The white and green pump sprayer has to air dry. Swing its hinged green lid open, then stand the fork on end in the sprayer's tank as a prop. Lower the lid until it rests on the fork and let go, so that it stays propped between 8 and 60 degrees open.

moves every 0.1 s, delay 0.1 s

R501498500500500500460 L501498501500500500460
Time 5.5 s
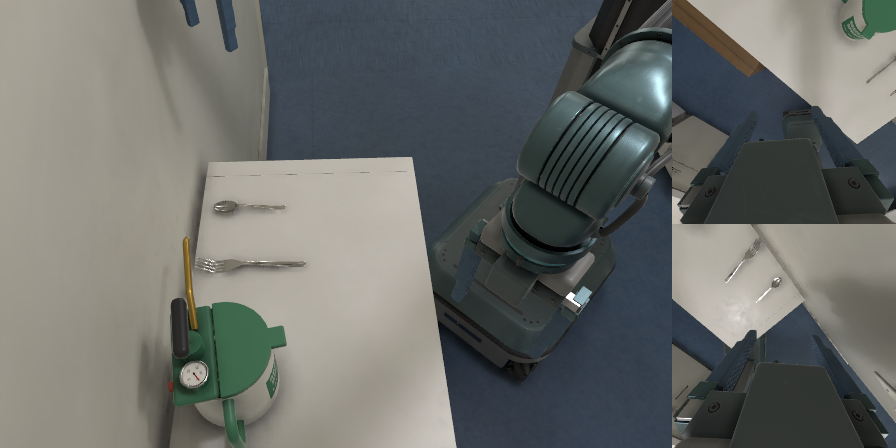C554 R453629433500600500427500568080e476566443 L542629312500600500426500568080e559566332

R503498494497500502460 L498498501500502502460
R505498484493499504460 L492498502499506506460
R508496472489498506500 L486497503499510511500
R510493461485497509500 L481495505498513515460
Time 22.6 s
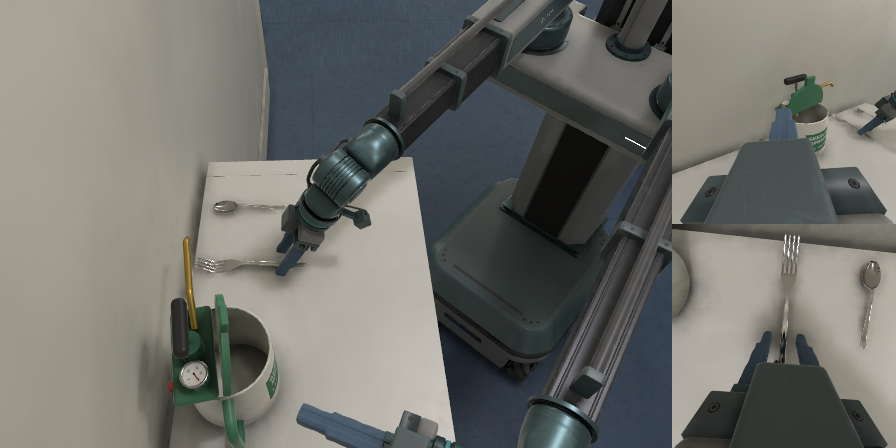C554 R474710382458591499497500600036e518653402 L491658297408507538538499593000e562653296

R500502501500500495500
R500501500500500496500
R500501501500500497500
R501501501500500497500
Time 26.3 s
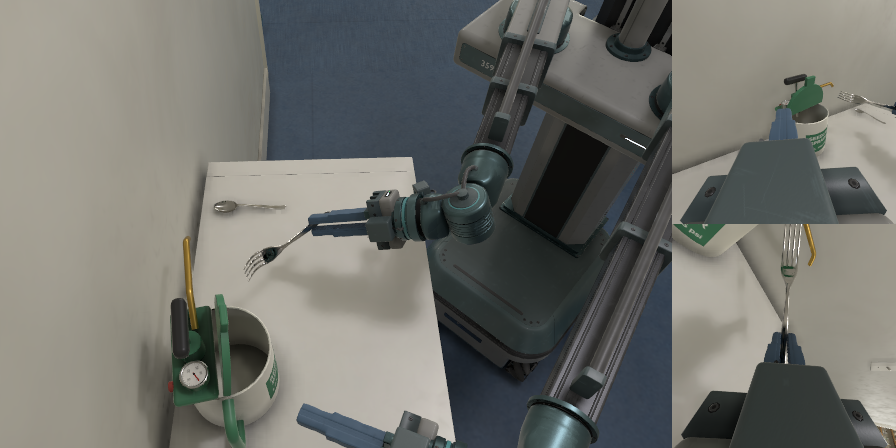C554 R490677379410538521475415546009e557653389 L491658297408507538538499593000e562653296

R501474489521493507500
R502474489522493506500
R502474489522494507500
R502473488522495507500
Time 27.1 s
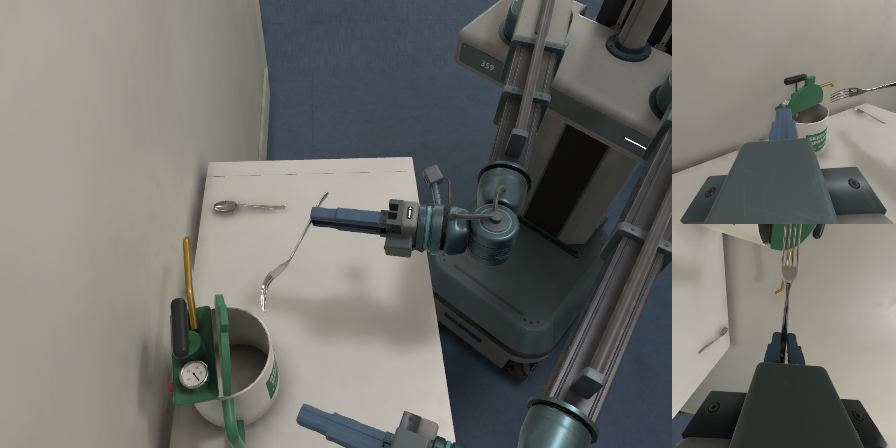C554 R491658370402508520489402485009e562653381 L491658297408507538538499593000e562653296

R505471489522495509500
R505472488522496509500
R505474487522496509500
R505475485522496509500
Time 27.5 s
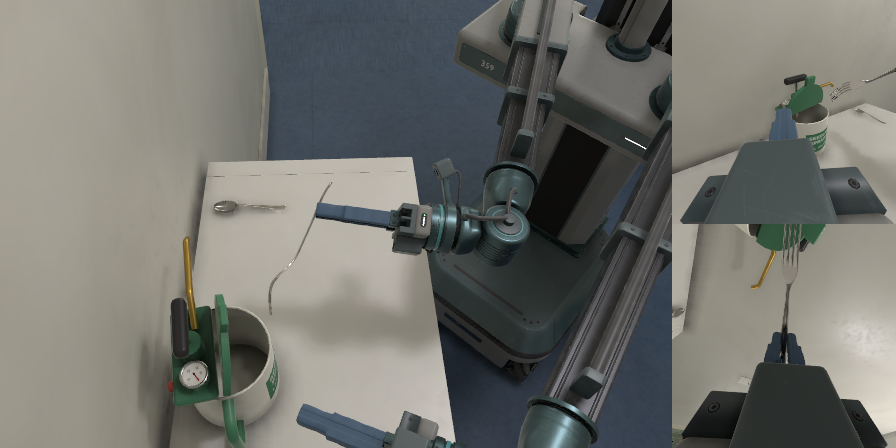C554 R493646364401489511504413450009e564653381 L491658297408507538538499593000e562653296

R505478484522497508500
R504482483522498507500
R502485481523498506500
R499489479523498505500
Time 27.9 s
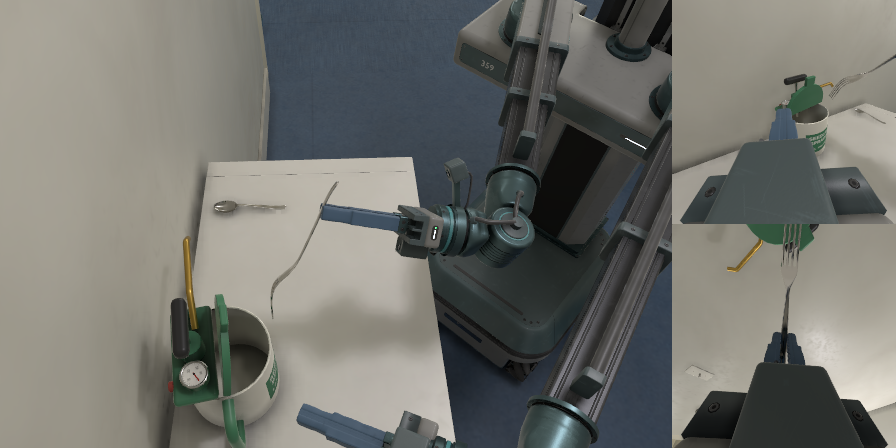C554 R495638356403476501515435425009e564653380 L491658297408507538538499593000e562653296

R496492477523498504500
R493495475523499503500
R491498473524499503500
R490500473523499502500
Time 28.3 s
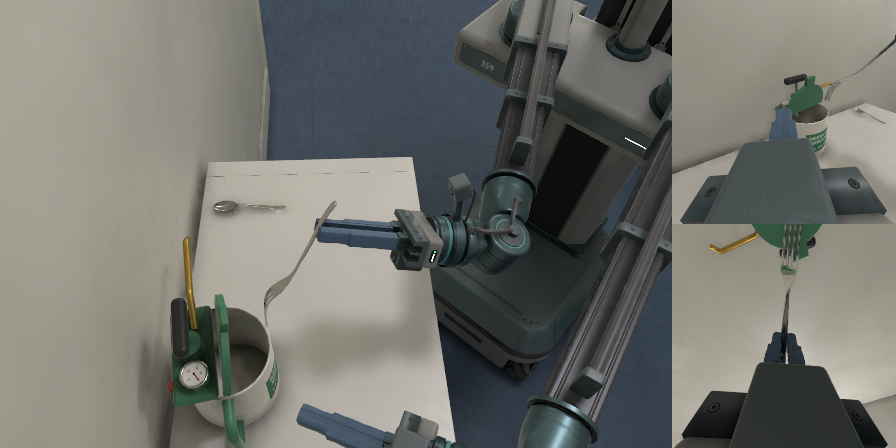C554 R493636346405472490520465409009e562653376 L491658297408507538538499593000e562653296

R490501475521500502500
R492501480516500501500
R495501486511499501500
R498499494506499500500
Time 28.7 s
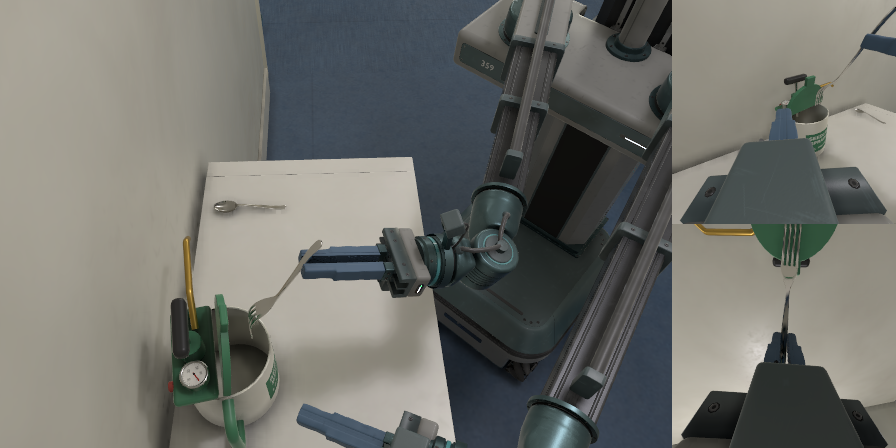C554 R489637335405474481521494402009e557653371 L491658297408507538538499593000e562653296

hold
hold
hold
R495503501500500497500
R490510500501500494500
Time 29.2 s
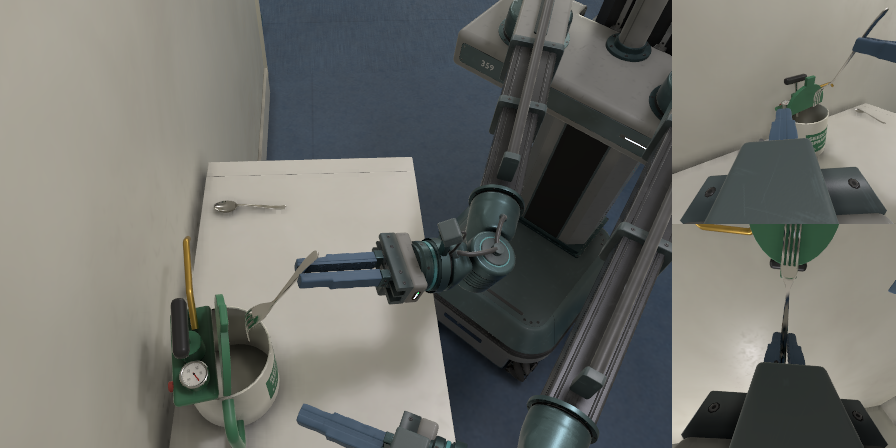C554 R488637334406474479522499402009e557653370 L491658297408507538538499593000e562653296

R485517498502500491500
R482521497503500489500
R480523497503500488500
R480522497503500489500
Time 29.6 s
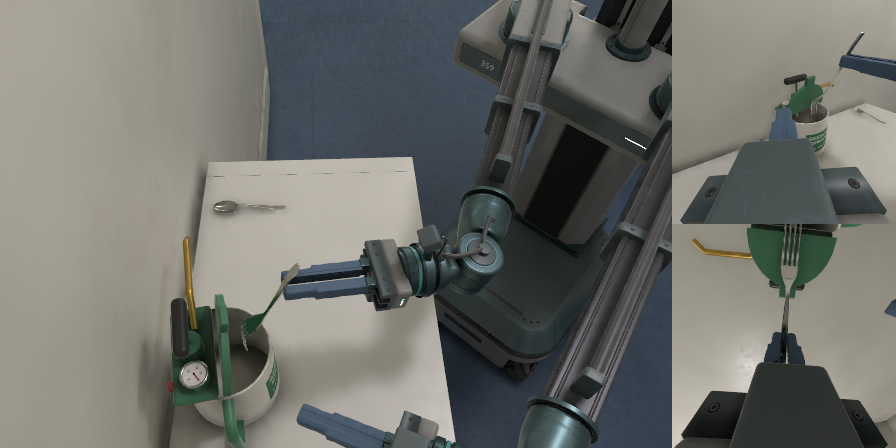C554 R482644332403486479522500402009e553653369 L491658297408507538538499593000e562653296

R484517498502500491500
R489512499501500494500
R494505500501500496500
hold
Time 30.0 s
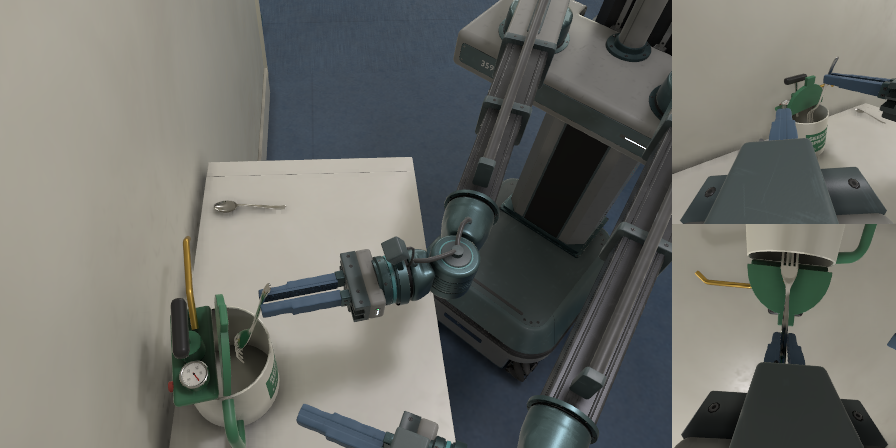C554 R475653331402499479521500402009e547653368 L491658297408507538538499593000e562653296

hold
hold
R501499501 L500499501
R501506501e500508500 L500506501e499508499
R501514501e500517500 L500515501e499517499
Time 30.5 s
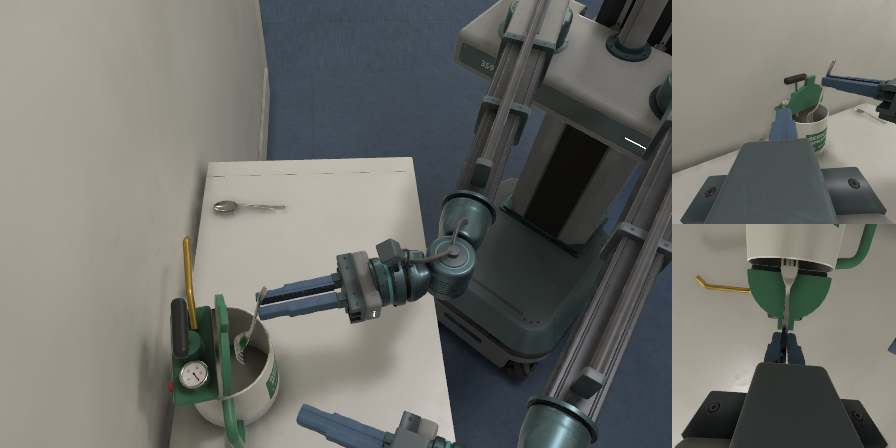C554 R475654331402500479521500402009e547653367 L491658297408507538538499593000e562653296

R500522501e499522500 L500523501e500522500
R500526501e499523500 L501526501e499523500
R500526501e499523500 L501525501e500523500
R501524501e499523499 L501524501e499523499
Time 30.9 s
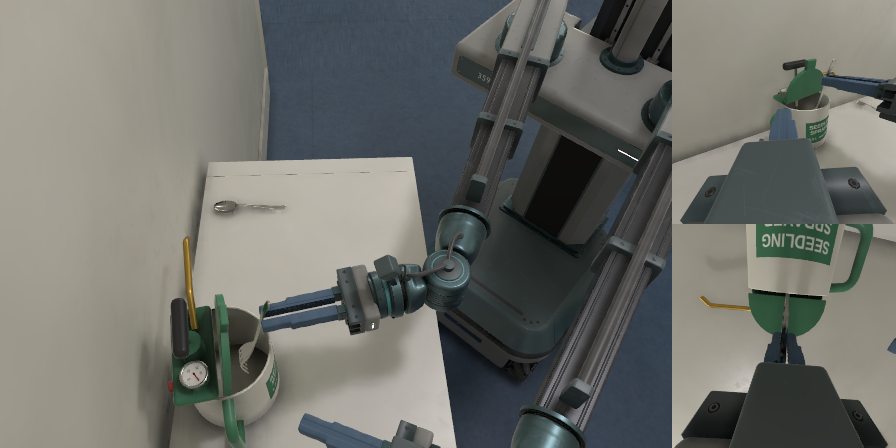C554 R475664331402501478522500402009e547661367 L491668297408508538538499593000e562661296

R501520501e500523500 L500521501e499523499
R500513501e500520500 L500514501e499520499
R500505501
hold
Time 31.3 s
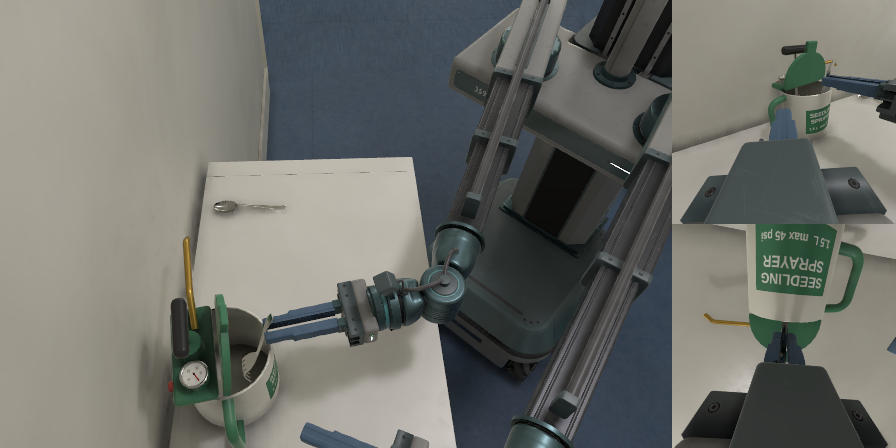C554 R475672331402500479521500402009e547671367 L491676297408507538538499593000e562671296

hold
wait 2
R500498501
R499499501
R499501500500499499500
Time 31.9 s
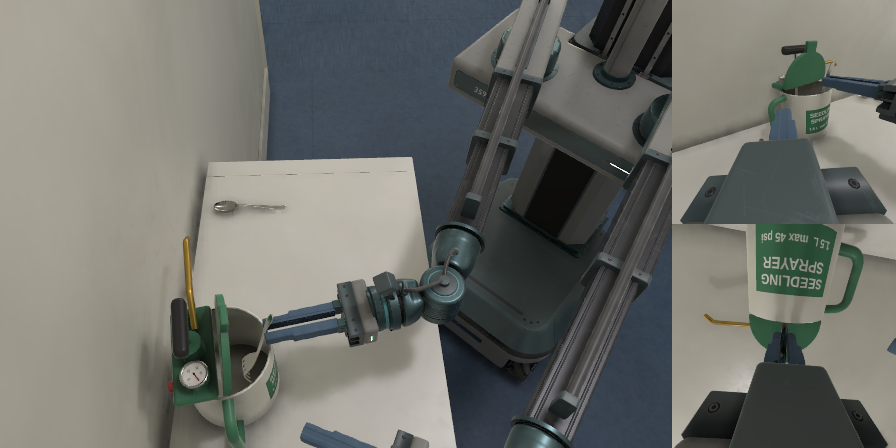C554 R475672331402500479521500402009e547671367 L491676297408507538538499593000e562671296

R499501500
R499501501500500499500
R498501501
R498501500500500499500
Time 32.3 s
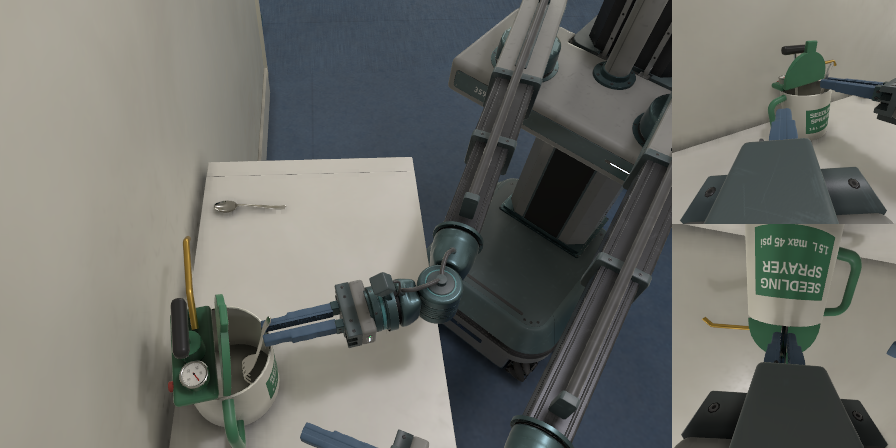C554 R474673331402502478522500402009e546671368 L491676297408507538538499593000e562671296

R499500500500500499500
R500498501500500500500
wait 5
R501498501500500500521
hold
hold
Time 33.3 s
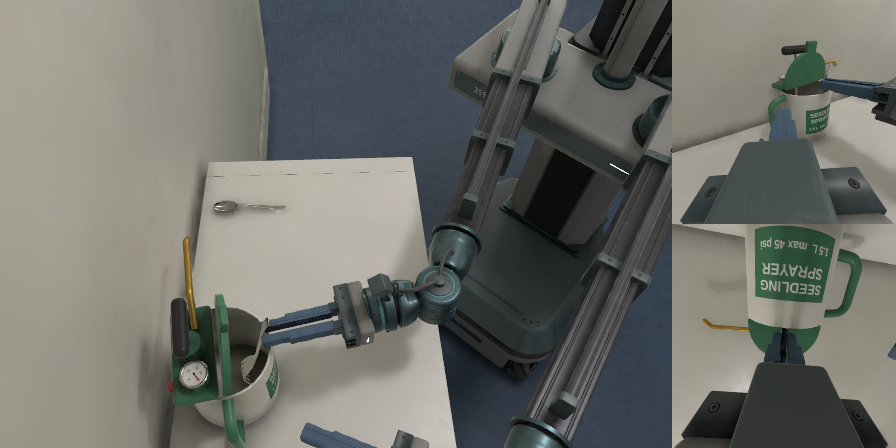C554 R474674331403502478522500402009e546672367 L491676297408507538538499593000e562672296

hold
hold
hold
R501498501 L499497501500500500500
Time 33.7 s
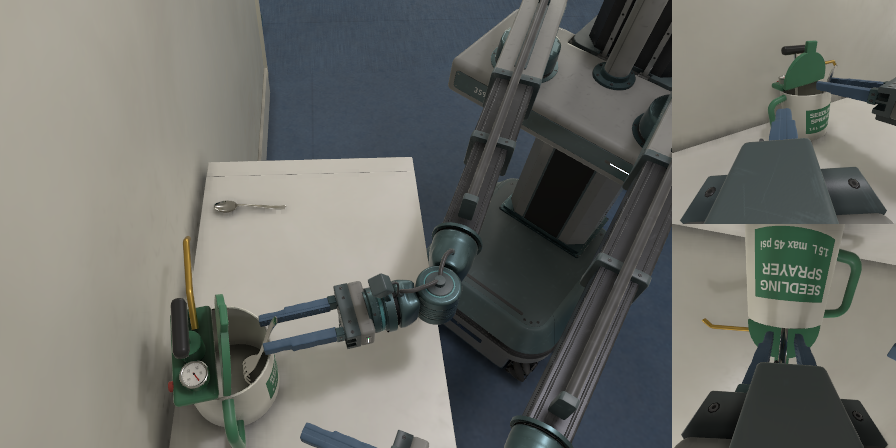C554 R474674331403503478522500402030e546672367 L491676297408507538538499593000e562672296

R510498503 L493491504504500502500
R521498507 L485482507508500504500
R527498517500501500500 L475472513513501507500
R525499528500502499500 L467466517517501509500
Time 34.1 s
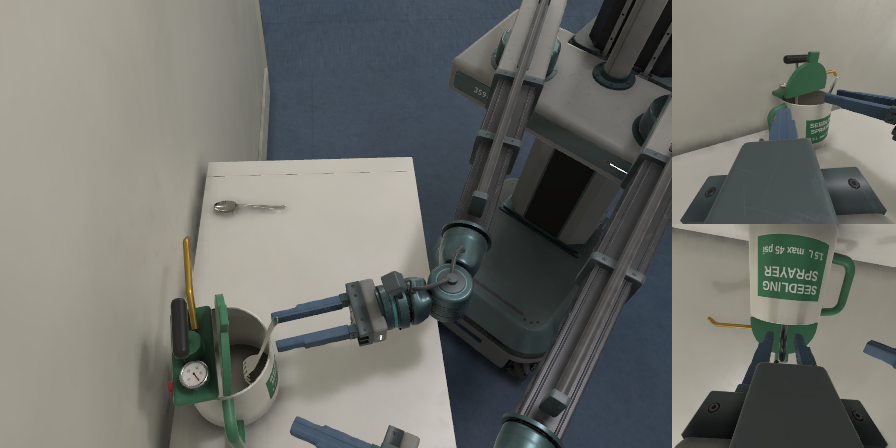C554 R480674332402503478522500402030e549672368 L487672299407500538538494592000e560672297

R508499543500503499500 L464462516519501510500
R487498554500504500500 L465461513520500510500
R477497559500505500500 L465466521517502509500
R479497557500505500500 L465474533513504507500
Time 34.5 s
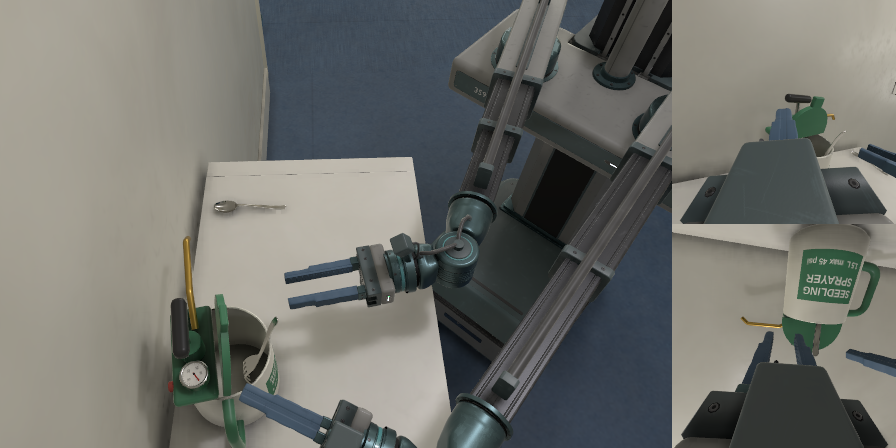C554 R480674351402503483517500402030e554672382 L472658305410477536541474587000e546672302

R484497546500504500500 L472482534508504504500
R489497532500503500500 L483489526505503502500
R495498517 L493494513
R499498506 L497496505
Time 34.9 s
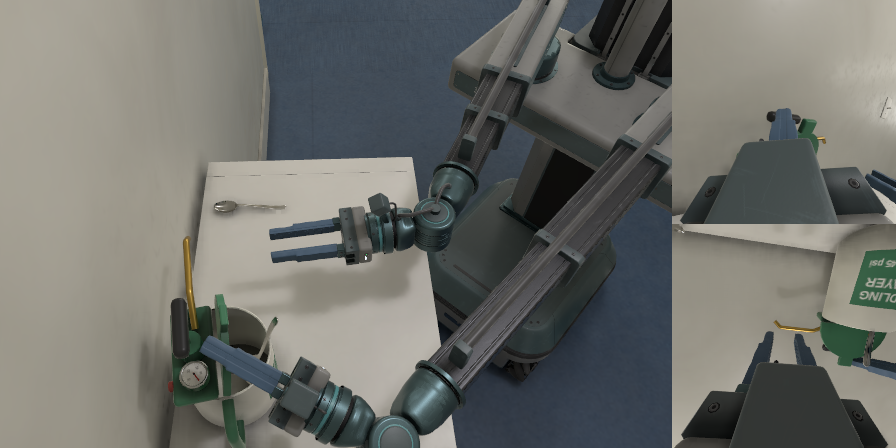C554 R474674368401503488512500401030e549672397 L461652317413468538547467582000e534672312

L500497501
L501497501500500500500
hold
hold
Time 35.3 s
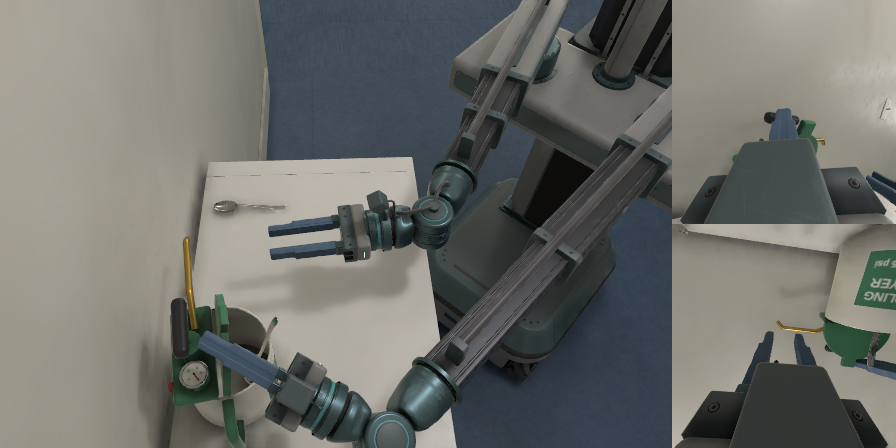C554 R474674368401503488512500401030e549672398 L461652317413468538548467581000e532672313

hold
L502498499
hold
hold
hold
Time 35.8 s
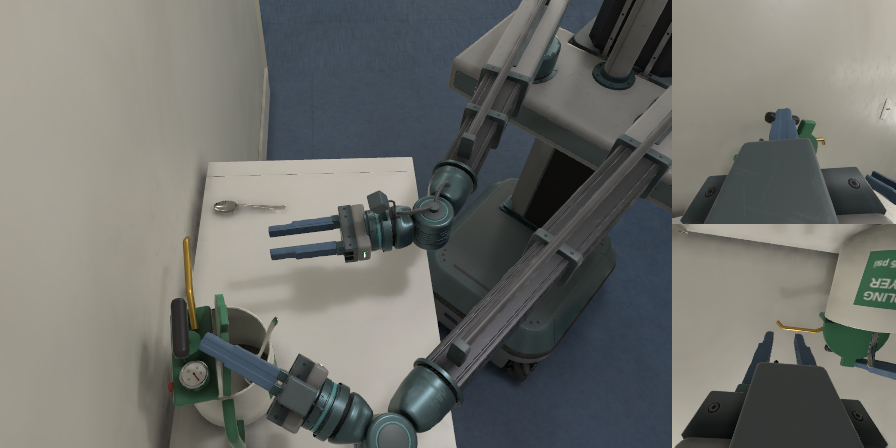C554 R474674368401503488512500401030e549672398 L461652317413468538547467582000e533672313

L495498507
L490498512
R501498501 L491497513
L498497510500501501500
L506497507
